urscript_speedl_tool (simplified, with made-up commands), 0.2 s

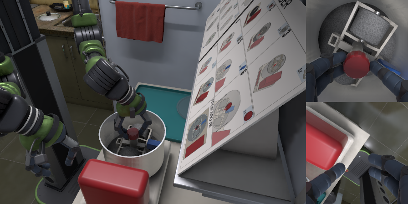R -239 474 332, 0 100 0, -91 0 -40, 35, tips 0 -27 145, 12 25 146, -12 25 146. L -65 544 509, -1 100 1, 99 1 16, 35, tips 0 27 146, 12 -25 147, -12 -25 147. Base. Camera 1556, 0 63 77, 100 0 0

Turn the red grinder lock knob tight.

right: speedl(in_tool([0.000, 0.000, 0.000, 0.00, 0.00, 0.00]), a=5)
right: rq_move(184)
right: set_thumb([0.000, 0.000, 0.000])
right: set_index([0.000, 0.000, 0.000])
right: set_middle([0.000, 0.000, 0.000])
left: speedl(in_tool([0.003, 0.001, 0.001, 0.01, 0.01, 2.05]), a=5)
left: rq_move(243)
left: set_thumb([0.000, -0.049, -0.019])
left: set_index([0.000, 0.035, -0.012])
left: set_middle([0.000, 0.038, -0.014])
set_base([0.000, 0.000, 0.00])
